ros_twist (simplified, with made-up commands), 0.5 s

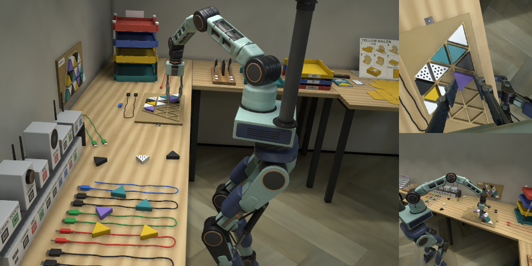R 495 -436 67, 0 0 -100, -97 -23 0, 46. Base. Camera -25 1461 788, 17 -89 -43, -97 -22 7

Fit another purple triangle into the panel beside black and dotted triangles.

twist: {linear: {x: 0.000, y: -0.003, z: -0.019}, angular: {x: 0.01, y: -0.01, z: -0.01}}
gripper: {position: 0.042}
cmd_vel: {linear: {x: 0.000, y: 0.000}, angular: {z: 0.000}}
